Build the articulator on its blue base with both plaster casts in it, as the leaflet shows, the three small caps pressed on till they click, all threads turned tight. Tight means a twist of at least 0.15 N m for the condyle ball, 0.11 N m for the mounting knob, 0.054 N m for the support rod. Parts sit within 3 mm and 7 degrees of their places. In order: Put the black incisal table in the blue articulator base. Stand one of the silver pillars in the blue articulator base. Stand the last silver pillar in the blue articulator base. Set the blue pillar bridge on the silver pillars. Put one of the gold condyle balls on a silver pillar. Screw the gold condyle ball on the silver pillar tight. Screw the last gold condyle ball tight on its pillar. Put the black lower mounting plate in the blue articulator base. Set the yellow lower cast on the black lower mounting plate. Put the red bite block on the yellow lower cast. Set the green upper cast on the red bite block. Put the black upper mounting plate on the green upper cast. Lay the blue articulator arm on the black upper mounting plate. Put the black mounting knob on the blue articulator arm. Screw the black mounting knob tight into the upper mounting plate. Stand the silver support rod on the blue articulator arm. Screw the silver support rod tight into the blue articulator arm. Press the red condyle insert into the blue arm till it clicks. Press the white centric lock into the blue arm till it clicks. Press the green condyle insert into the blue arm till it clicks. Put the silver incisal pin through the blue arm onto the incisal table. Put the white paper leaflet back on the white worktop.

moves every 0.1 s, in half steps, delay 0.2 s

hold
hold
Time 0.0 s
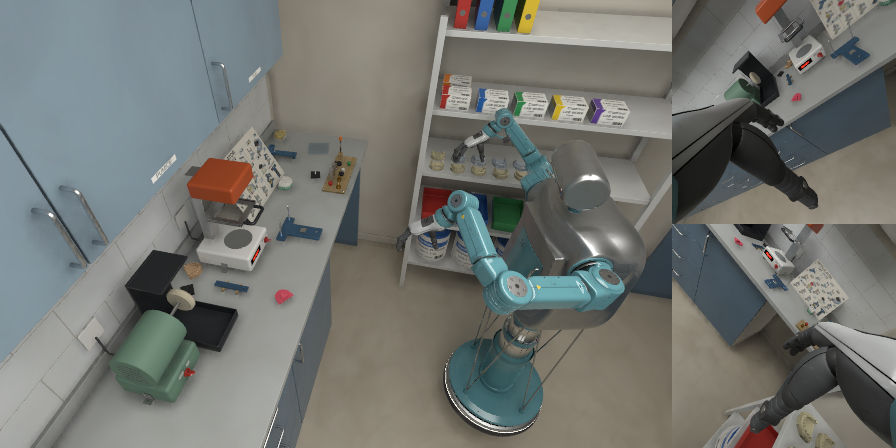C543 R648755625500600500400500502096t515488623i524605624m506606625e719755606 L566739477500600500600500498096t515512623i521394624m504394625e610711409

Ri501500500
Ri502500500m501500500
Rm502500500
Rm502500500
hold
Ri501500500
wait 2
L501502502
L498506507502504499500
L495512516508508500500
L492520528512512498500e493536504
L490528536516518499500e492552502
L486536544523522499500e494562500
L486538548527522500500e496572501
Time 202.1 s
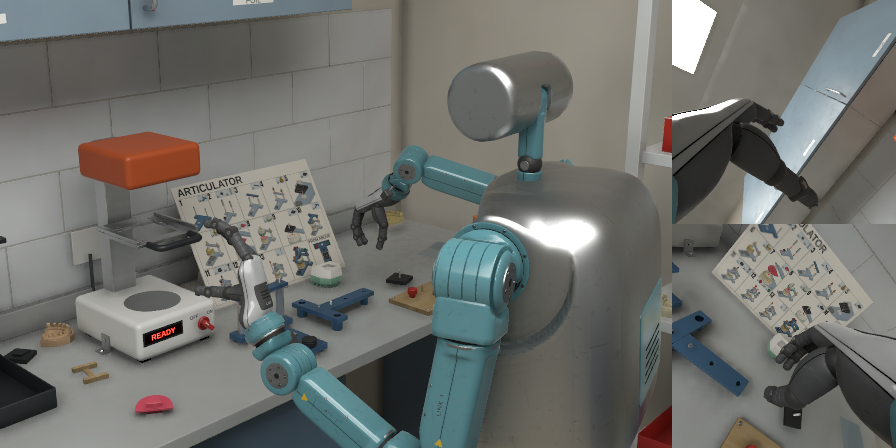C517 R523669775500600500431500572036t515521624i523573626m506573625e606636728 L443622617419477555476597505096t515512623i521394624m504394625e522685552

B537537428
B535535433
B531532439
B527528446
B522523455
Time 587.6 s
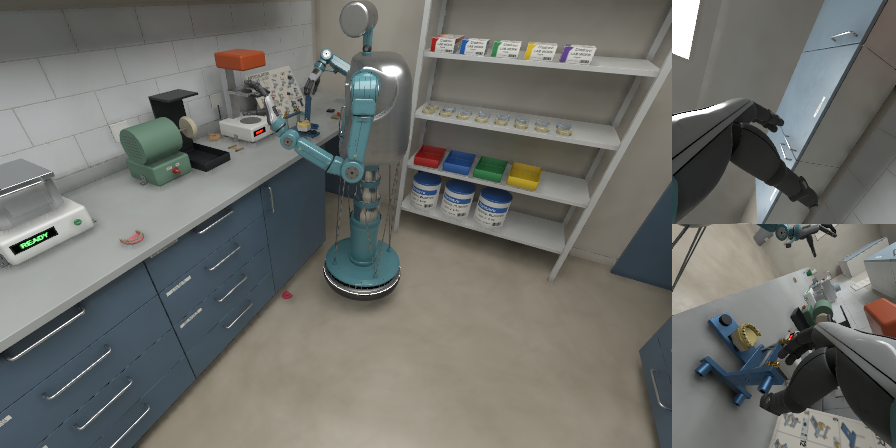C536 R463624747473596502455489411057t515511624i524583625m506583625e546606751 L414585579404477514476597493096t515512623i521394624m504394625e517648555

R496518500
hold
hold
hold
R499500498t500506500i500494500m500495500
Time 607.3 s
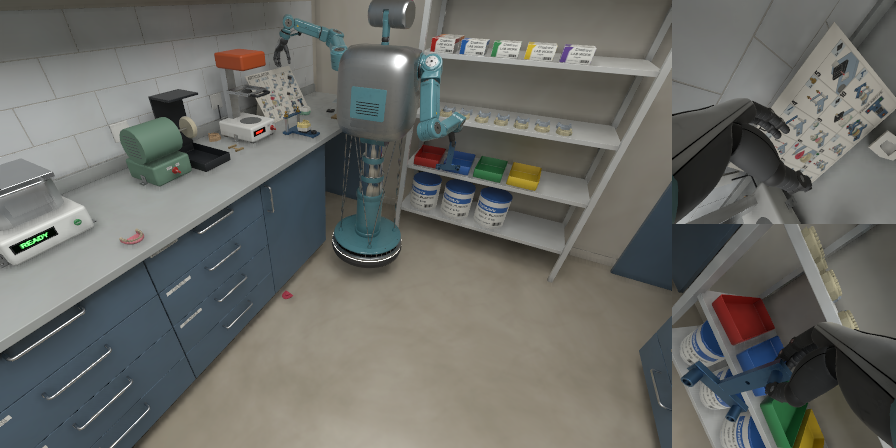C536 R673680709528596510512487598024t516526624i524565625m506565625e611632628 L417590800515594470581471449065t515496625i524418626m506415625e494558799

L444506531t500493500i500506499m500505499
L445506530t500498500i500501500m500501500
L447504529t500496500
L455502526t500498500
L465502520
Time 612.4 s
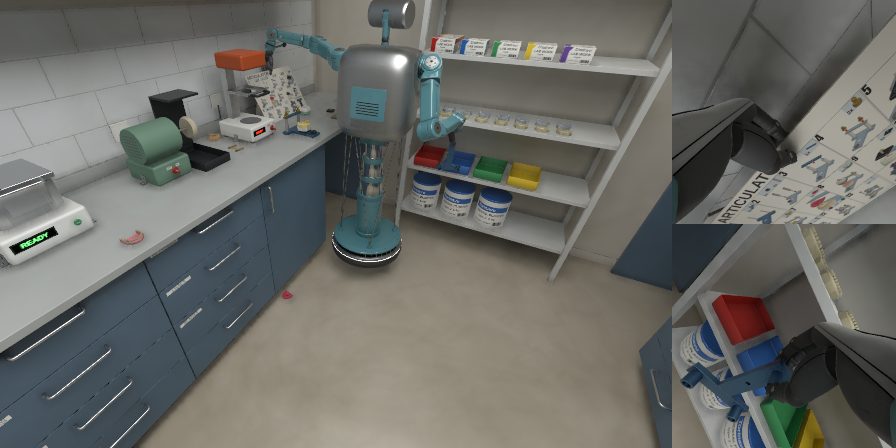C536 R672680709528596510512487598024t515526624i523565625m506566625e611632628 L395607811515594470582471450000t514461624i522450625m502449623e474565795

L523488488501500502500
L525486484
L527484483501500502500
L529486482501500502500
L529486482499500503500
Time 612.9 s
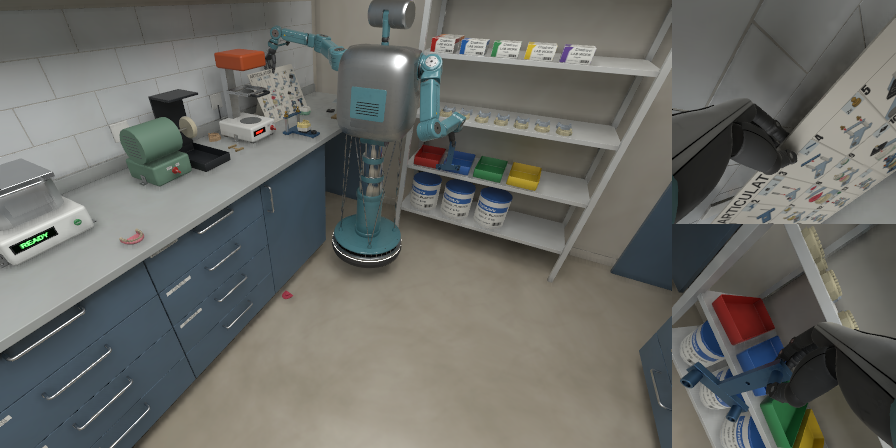C536 R673680709528596510512487598024t515526624i523565625m506565625e610633628 L401603808514595472582473450000t514462624i522450625m502449623e482563797

L529488482499500503500
L527488483
L524490485501500502500
L520492487t503472487m503510495
L515494490
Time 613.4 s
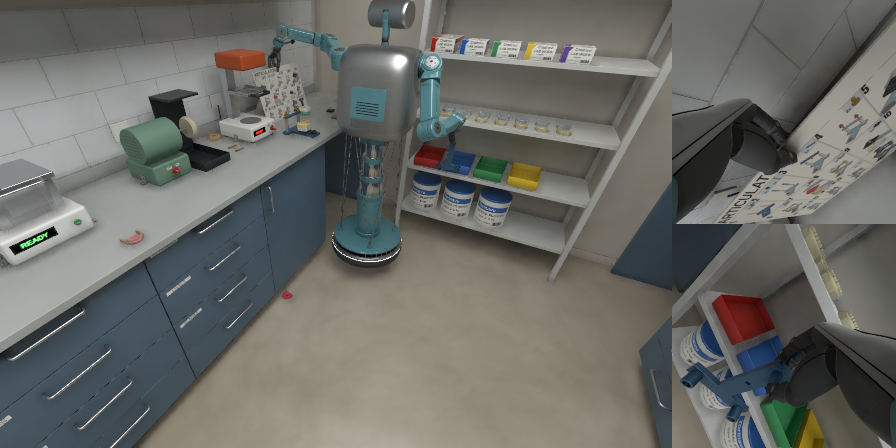C536 R673680709528596510512487598024t515526624i523565625m506565625e610633628 L409600803511596473583476449000t514462624i522450625m502449623e491563800

L510494494
L505494497
L502494499
L500490500
L500488500
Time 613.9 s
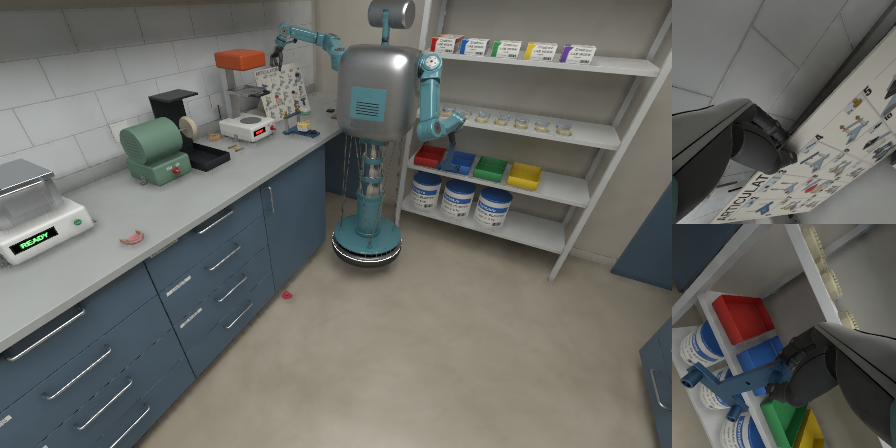C536 R672680709528596510512487598024t515526624i523565625m506565625e610632628 L411599802511596473583476449000t514462624i522450625m503449623e493563800

L500486500
L500486500
L500486500
L499488498
L499490498
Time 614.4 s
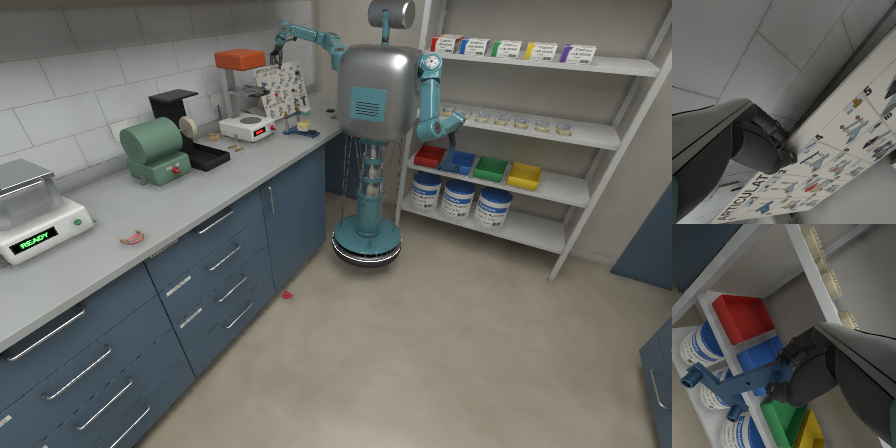C536 R673680709528596510512487598024t515526624i523565625m506565625e611632628 L411596802511596473583476449000t514462624i522450625m503449623e493561800

L500492500e503488498
Lt502472487i496517492
L501496502
L500498500
hold
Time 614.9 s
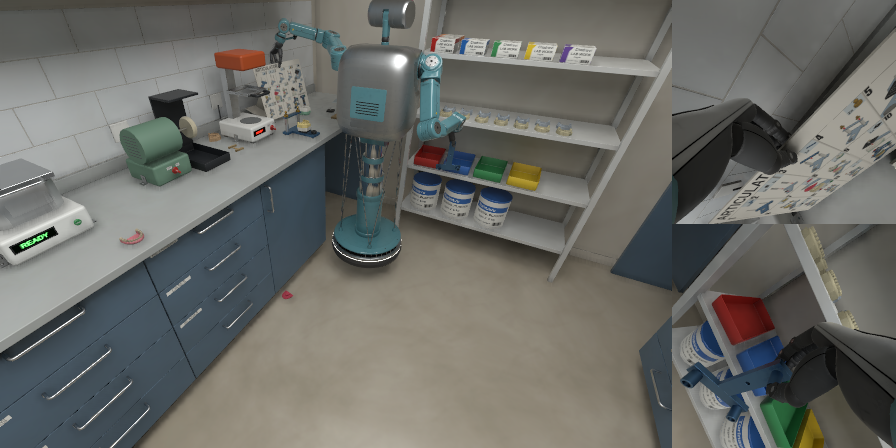C536 R673680709528596510512487598024t515526624i523565625m506565625e610632628 L411595802511596473583476449000t514462624i524451625m503449623e493559799

hold
hold
hold
hold
L501498497
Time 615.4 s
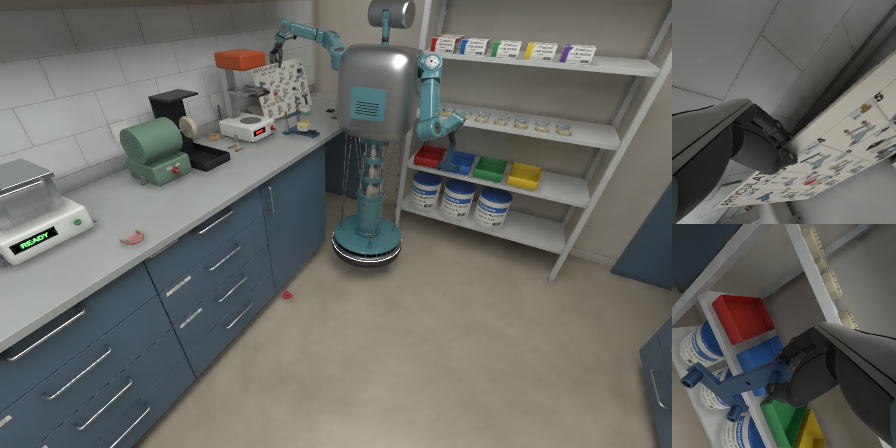C536 R673680709528596510512487598024t515526624i523565625m506565625e610632628 L411595802511596473583476449000t514463624i524452625m503449624e493559799

hold
hold
hold
L500488500i494516491
L502478499
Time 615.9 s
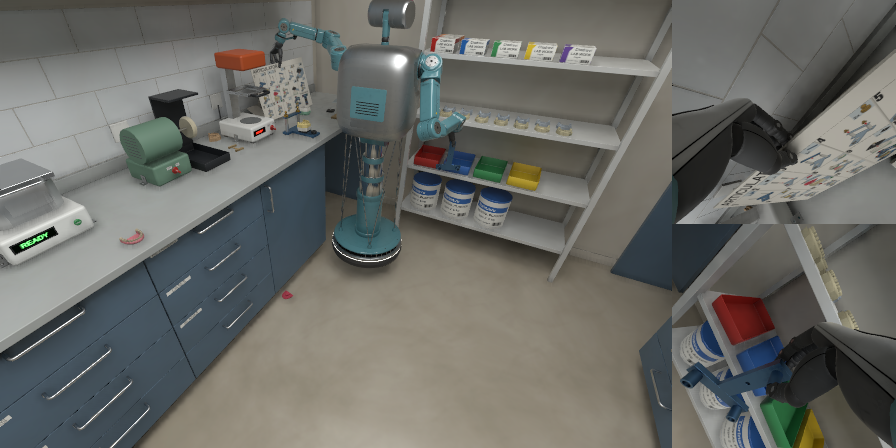C536 R673680709528596510512487598024t515526624i523565625m506565625e610632628 L411594802511596473583476449000t514463624i524452625m503449624e493559799

L502470499500498500500
L507464500
L518462503500498500500
L531464509500498500500
L542472511
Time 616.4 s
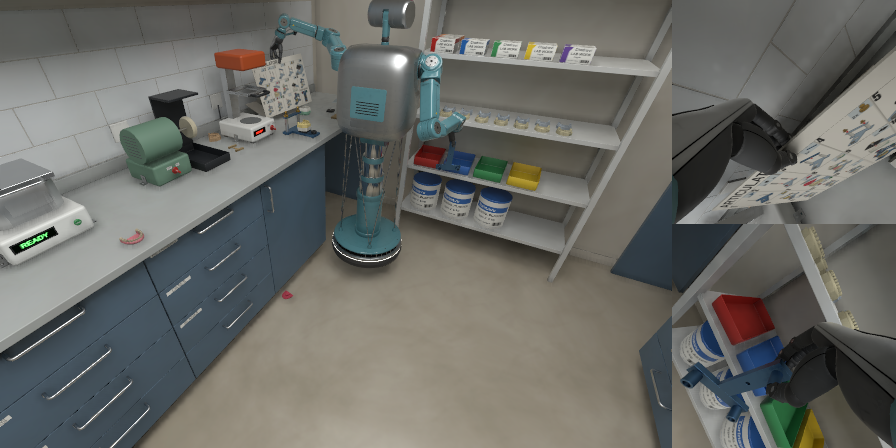C536 R672680709528596510512487598024t515526624i523565625m506565625e610632628 L413587802511596473583476450000t513462624i523452625m503449624e494556799

L548482512500498500500
L550488511
L551490510499498498500
L552492507499496498500
L553494505
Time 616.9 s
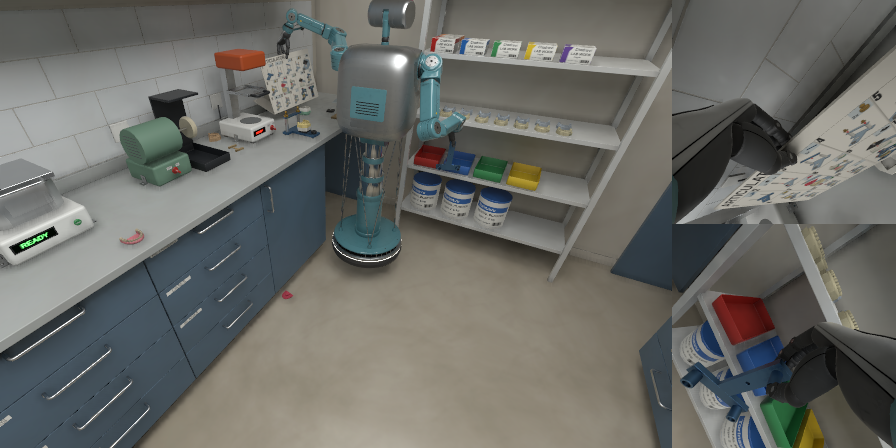C536 R673680709528596510512487598024t515526624i523565625m506565625e610632628 L426582805512596473584476452000t513462624i523452624m503449624e504556800

L553494502500498500500
L554494499500498500500
L552494496
L552494493499498498500
L550494490
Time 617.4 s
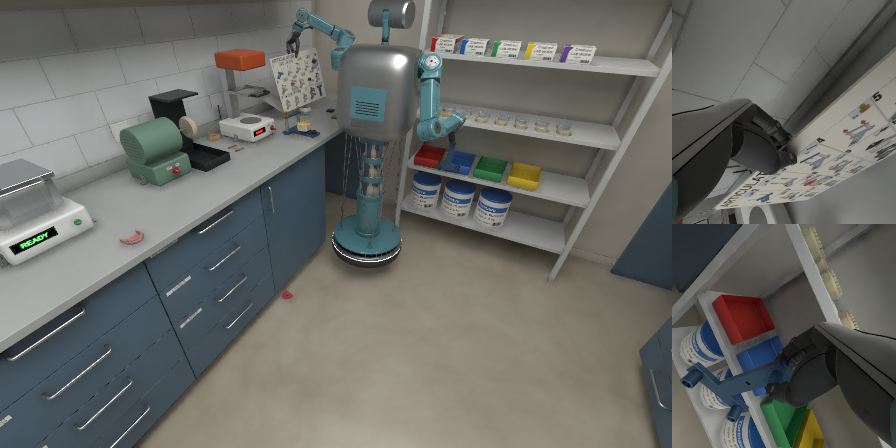C536 R673680709528596510512487598024t515526624i523565625m506565625e610632628 L440581806512596474585477453000t513462624i523452624m503449624e517559799

L549490488500498500500
L548486482500496500500
L547484477e539498487
L542480476499498498500e538490485
L539474475e528488487
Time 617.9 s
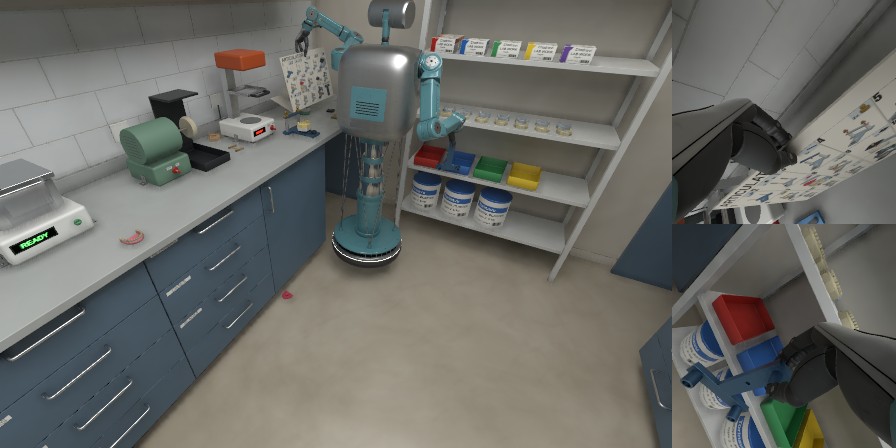C536 R673680709528596510512487598024t515526624i523565625m506565625e610632628 L454578802512596474586477455000t513462624i523452625m503449624e529561797

L535470473499498498500e519498493
L532466473e506504498
L529464475499498498500e506500498
L528462477e503494498
L525466480500498500500e505494497
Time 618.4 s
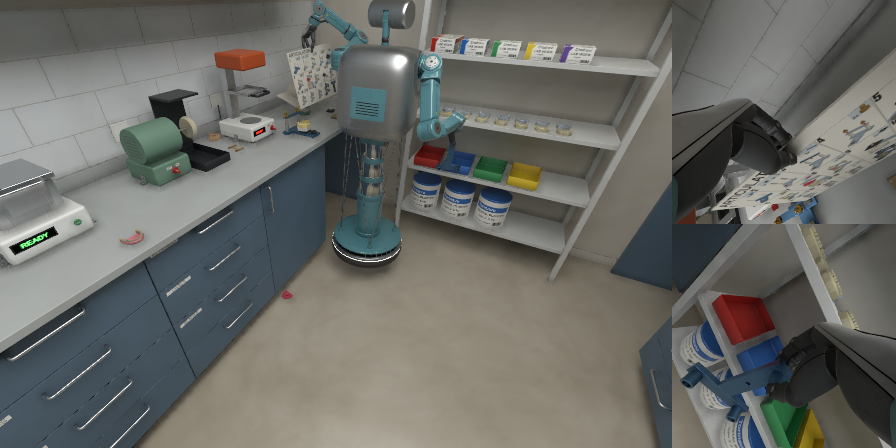C536 R672680709528596510512487598024t515526624i523565625m506565625e611633628 L463570795513596474587476457000t513462624i523452624m503449624e533560795

L520470480i495518490m502511494e500496500
L516476485497498499500e498496501
L512482490
L506490494m501510495
hold
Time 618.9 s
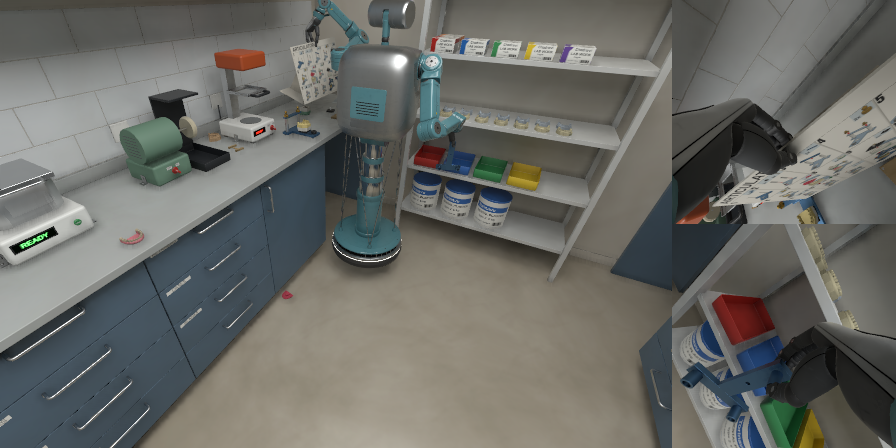C536 R673680709528596510512487598024t515526624i523565625m506565625e611632628 L469563791513596474588476458000t513462624i523452624m504449624e534558794

L500498500
Lm500509495
B499499500
B498493501
B496481503
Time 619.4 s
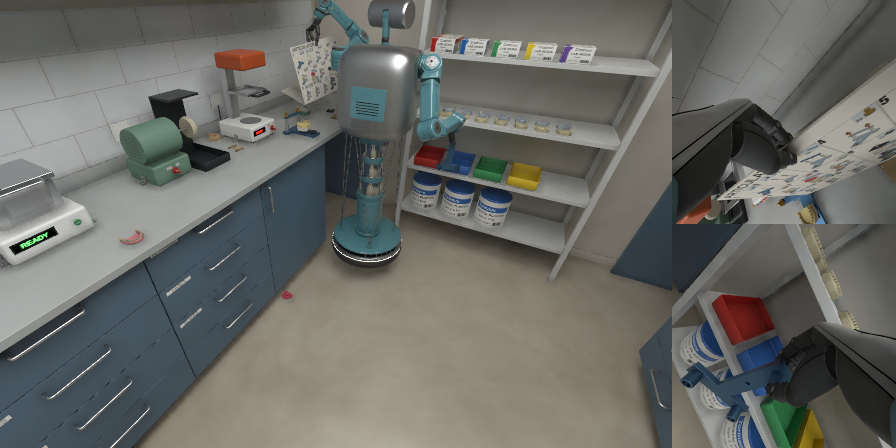C536 R673680709528596510512487598024t515526624i523565625m506565625e611632628 L469563790514595474588476458000t513462624i523452624m505448624e534558794

B493469504
B490458506
B489449507
B488444508
B487442508
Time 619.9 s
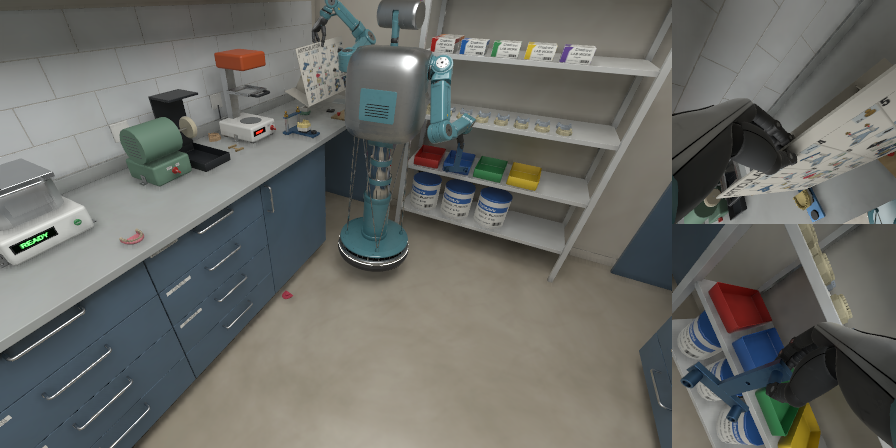C536 R687680699528596510510487599024t515526624i523565625m506565625e627632617 L482563777514595474588476460000t513462624i523452624m505448624e547558782

Lt504471486 B487442508
B488446508
B489453507
B491462505
B494473504
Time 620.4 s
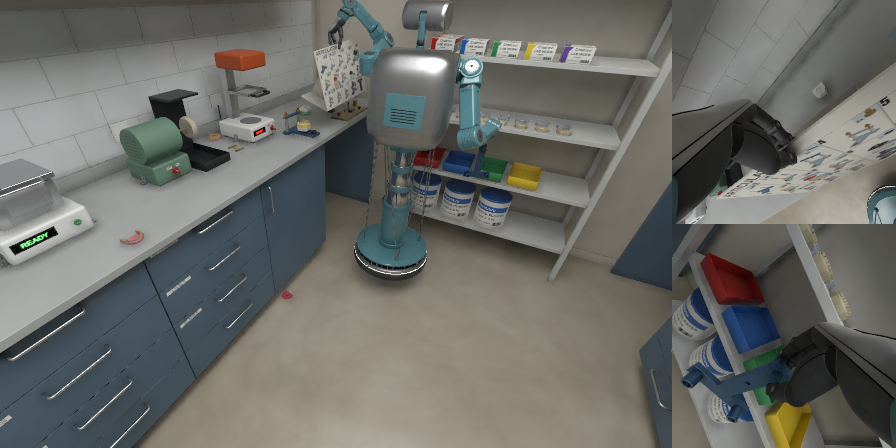C536 R713680684527596511507487599024t515526624i523565625m506565625e655632600 L506563755515596475590476463000t513462624i523452624m505448624e570558763

B497485502
B498495503
B496499509
Rt503528491i498484494m499484493 B491498518
B484495529
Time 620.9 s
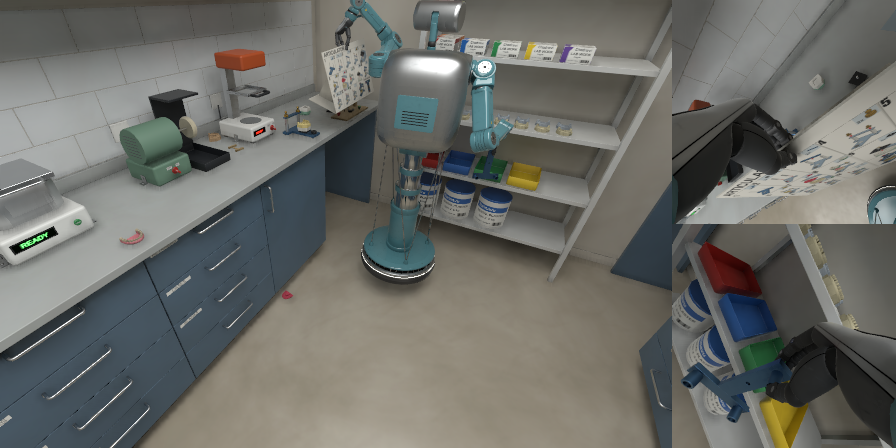C536 R719680681527596511505487599024t515526624i523565625m506565625e662632596 L510563749515595475590476465000t513462624i523452624m505448624e575558757

B479492539
B475490548
B471488555
Lt505471486m500511494 B467487562
B465486568
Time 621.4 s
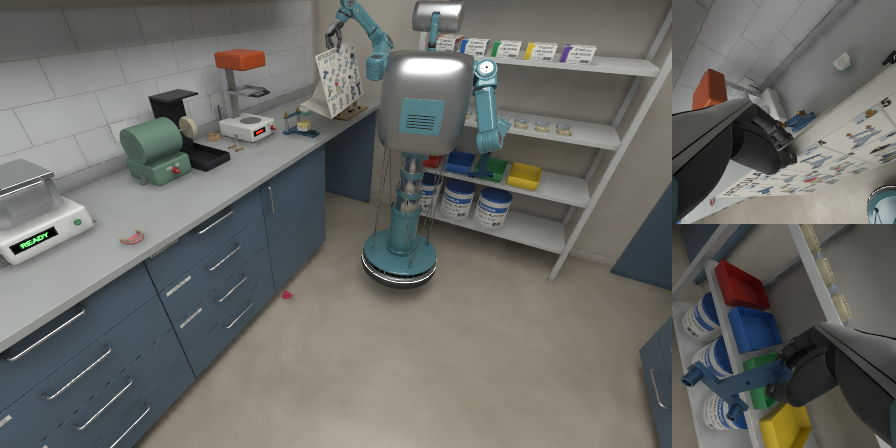C536 R713680687525596516489487599024t515525624i523564625m506565625e671632593 L496563720519595477595476480000t513462624i523452624m505448624e559558738

B463484572
B461484575
B460484576
B461484576
B461484575
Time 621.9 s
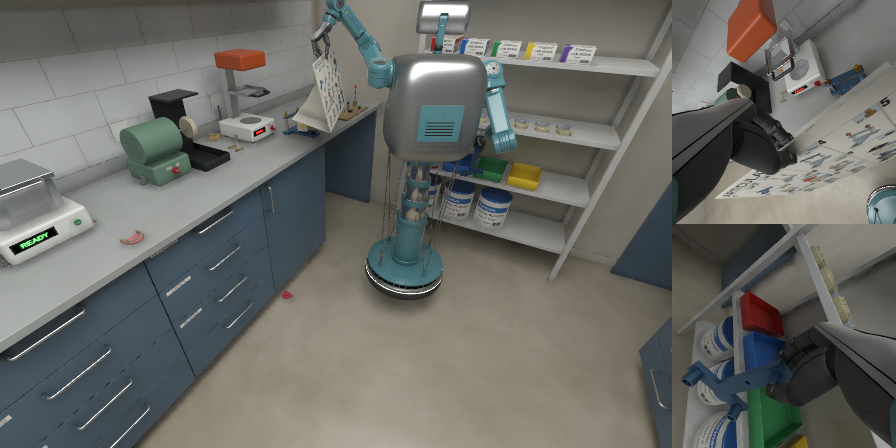C536 R702680693519596522462487591024t515525624i523564625m506565625e688632592 L485563664525596484597476507000t513462624i523452624m504448624e539558699

B462484573
B465485569
B468487563
B471489557
B474490549
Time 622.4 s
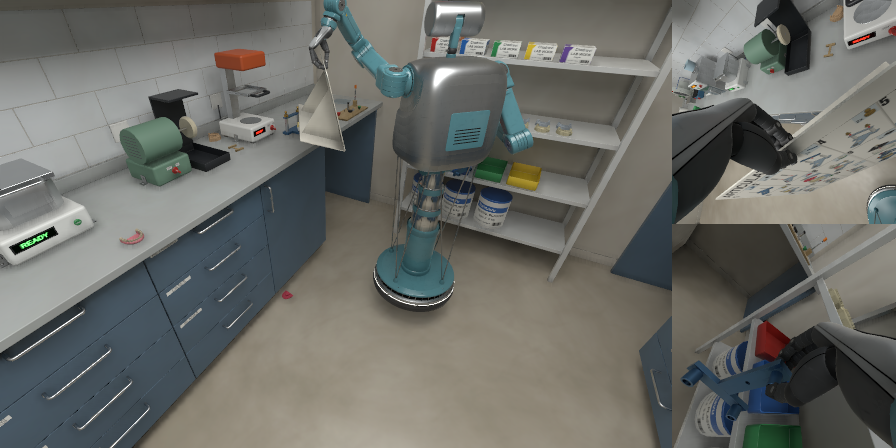C536 R690680697513596527438487577024t515525624i523564625m506565625e703632596 L489563609528596492591476533000t513462624i523452624m504448624e531558658

B479492540
B484494531
B489496522
B494498511
B499500504
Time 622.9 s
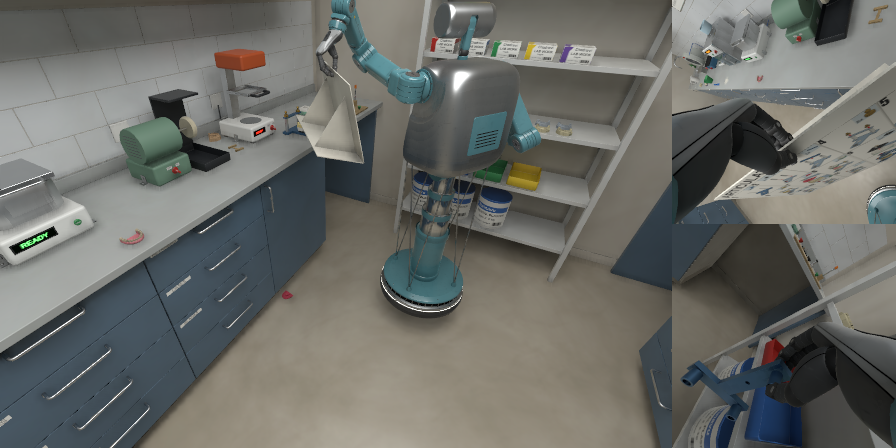C536 R683680698509596528427487568024t515525624i523564625m506565625e711632600 L497563582529596496585476546000t513462624i523452624m504448624e532558636

B501502506
B501503513
Lt506471486i495518489 B500504521
B500506529
B500507535
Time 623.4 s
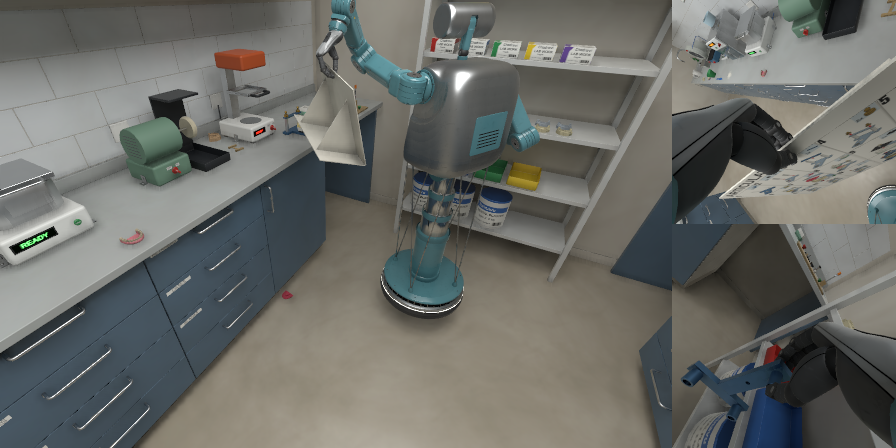C536 R677680699507596528425487564024t515525624i523564625m506565625e710632603 L496563576529596497583476550000t513462624i523453624m504448624e529558631

Li496517491 B501508541
B501509547
B501511553
B501512558
B502512563
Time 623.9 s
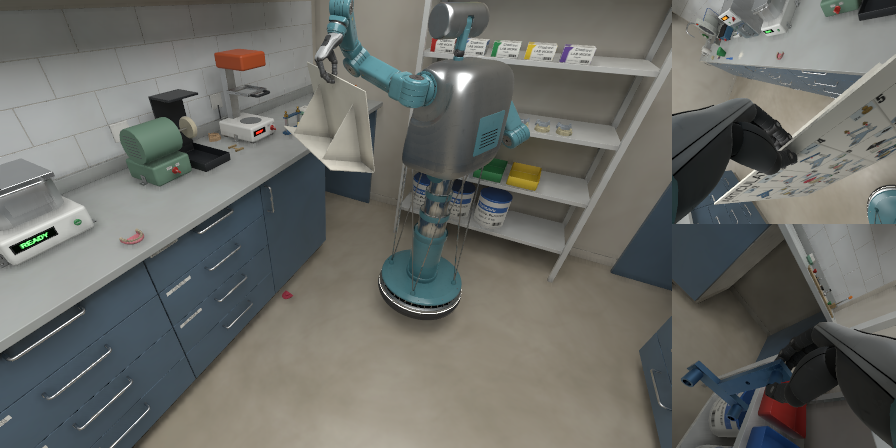C536 R654680704502596529415487551024t515525624i523564625m506565625e702632614 L497563551529596502574476563000t514462624i522452624m504448624e519558612

B502513568
B502514571
B501515574
B501516577
B501516579
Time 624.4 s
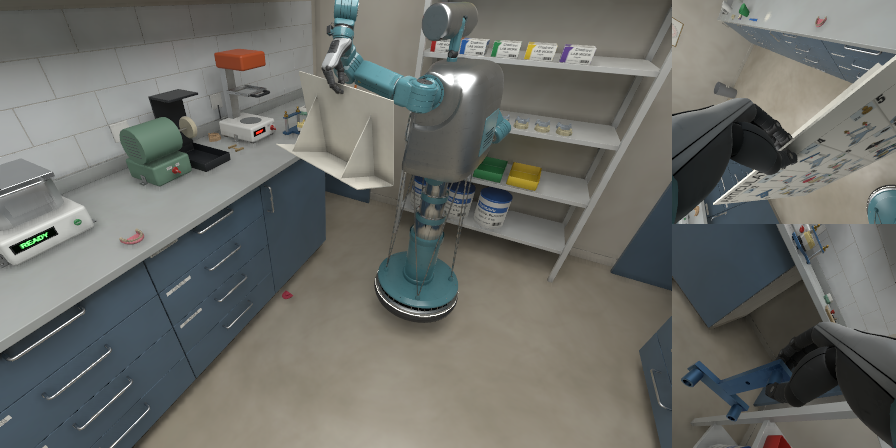C536 R616680703495596529404487526024t515525624i523564625m506565625e687632630 L505563514528596510554476581000t514462624i522452624m504448624e511558579

B502516580
B502516580
B502516580
B501516580
B501516579
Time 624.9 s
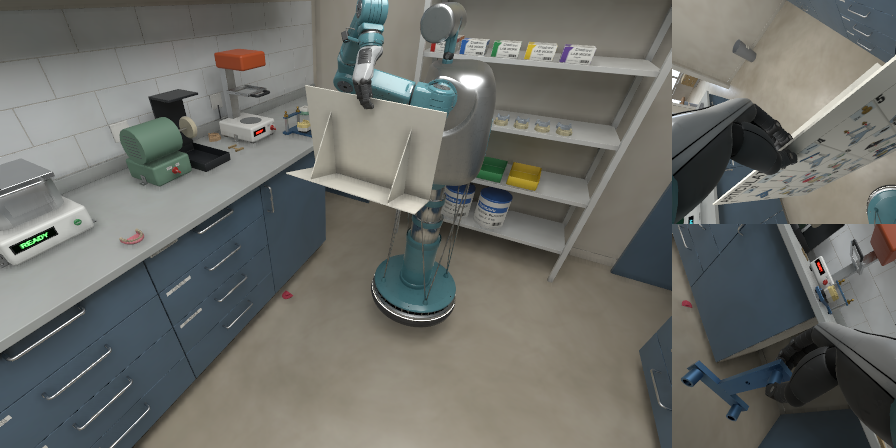C536 R574680689486596526401487495024t515525624i523564625m506565625e664632642 L527563475524596518526476593000t514462624i522452624m504448624e513558538

B501515577
B502515574
B502514571
B501513568
B501513564
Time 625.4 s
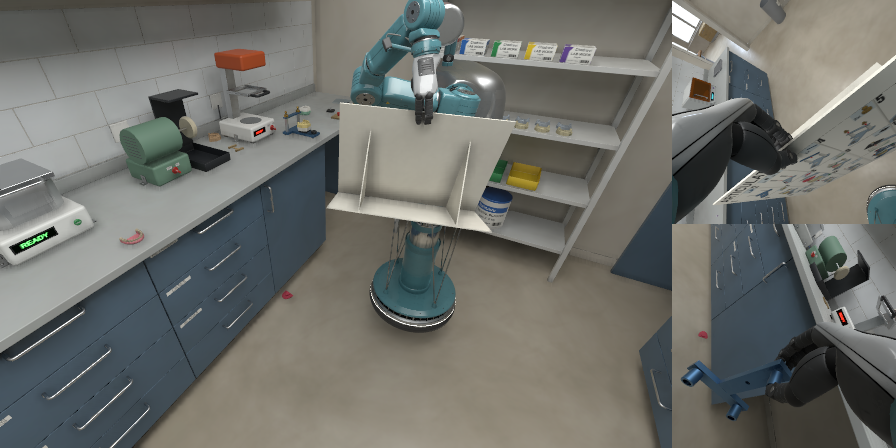C536 R540680665479596520407487466024t515525624i523564625m506565625e640632646 L558563447517596524498476597000t514462624i522452624m504448624e526558503

B502512559
B502510553
B501509547
Rt502529490i499486495m499486493 B501509542
B501507536
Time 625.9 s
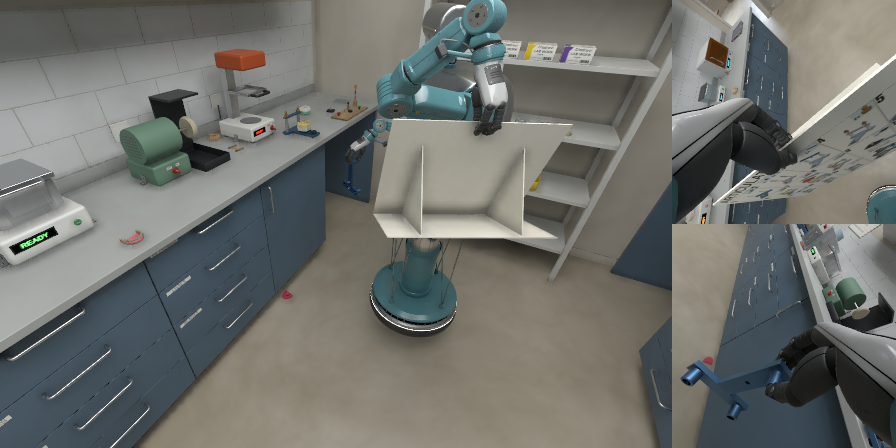C536 R520680641475596515417487446024t515525624i523564625m506565625e622632644 L586563432511596527476476594000t514462624i522452624m504448624e542558479

B501506529
B500504521
B500503514
Rt502530490i497485495m500485494 B500502508
hold
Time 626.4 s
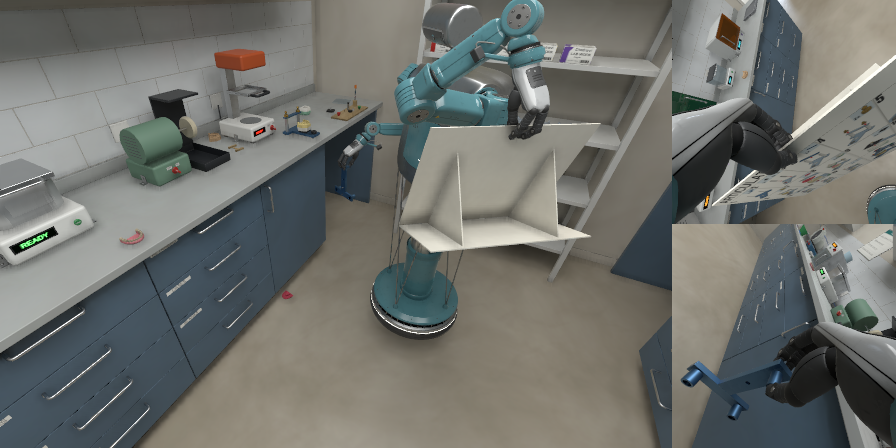C536 R513680628473596513423487438024t515525624i525564625m506565625e614632642 L601563427509596528467476591000t514462624i522452624m504448624e552558470

hold
hold
hold
Li495519490
hold
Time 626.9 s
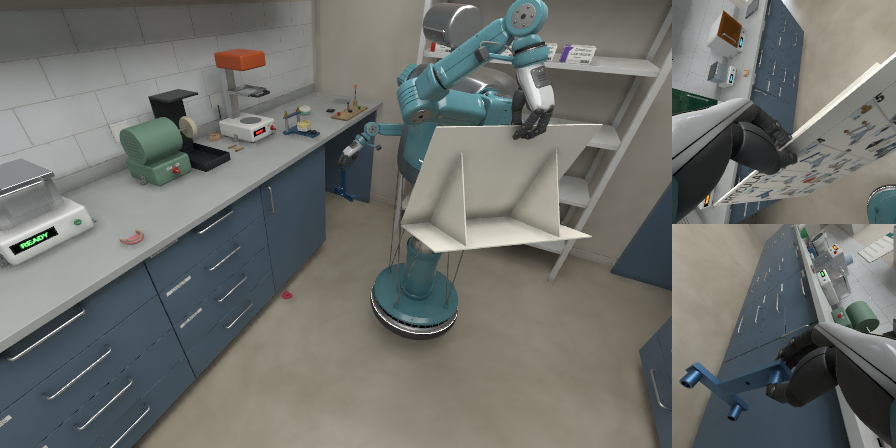C536 R513680628473596512423487438024t514525624i524564625m506565625e613632642 L601563427509596528466476591000t514462624i522452624m504448624e552558469

hold
L494506499500504500500i494519489e500508500
Rt503529490i498486495 L489514498498506501500e496522498
L485522495498510501500e494530499
L485526491500512500500e497532495
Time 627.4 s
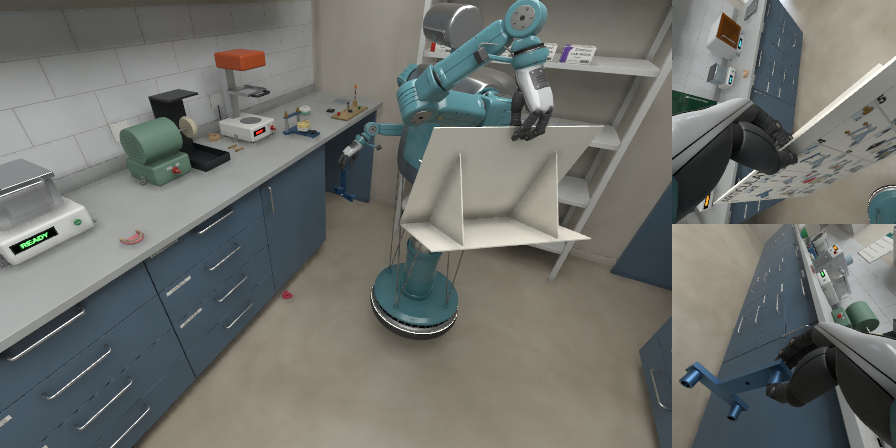C536 R513680627473596512423487438024t514525624i524564625m506565625e613633642 L600565427509596528468476592000t514463624i523453624m504449624e552560469

L483534487500514500500e496536498
L478544483501518502500e494544502
L471554480501522502500e496556500
L470560479500524500500e498564501
L466566476500526500500e503576498
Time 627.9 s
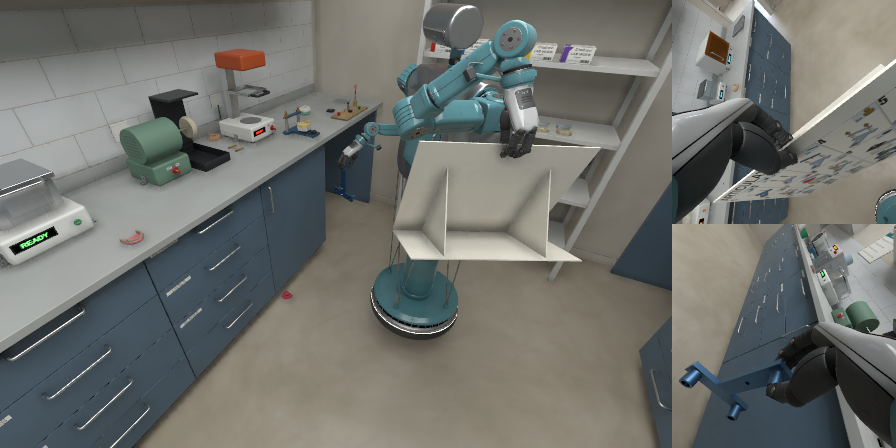C536 R513680627473596512423487438024t514525624i524564625m506565625e613632642 L594576423513596526483476596000t514463624i523453624m504449624e551572469

L462570474500528500500e507576500
L462576474500530500500e510576505
L462578474499532503500e515576505
L461578472499532503500e521580503
L461578472500530500500e527576505
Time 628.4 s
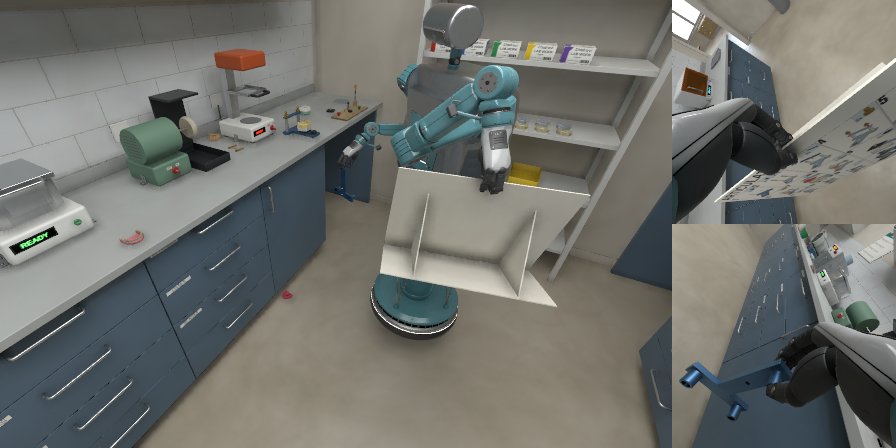C536 R513680627473596512423487438024t514525624i524564625m506565625e613632642 L585596416520596521509476597000t514463624i523453624m504449624e553593470

L461578472500530500500e526570507
Rt504529490i498485495m499485493 L461578472499532503500e529564508
L460578471499532503500e530560507
L460578471499530503500e530552510
L461578472500532500500e529546508
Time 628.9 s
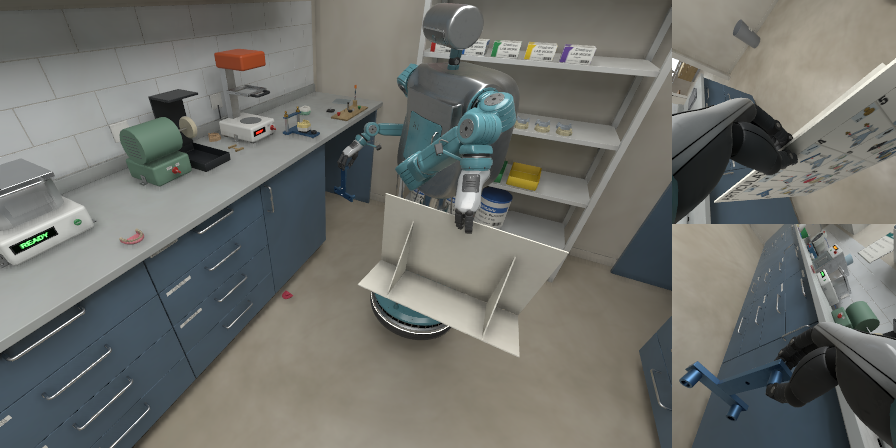C536 R513680627473596512423487438024t515525624i524564625m506565625e613632642 L575617407525596515537476590000t514463624i523453624m504449624e561611471

L460578473498532501500
L460576473499532503500
L461576475499532503500e525532503
L461572480498532501500
L463568486498532501500
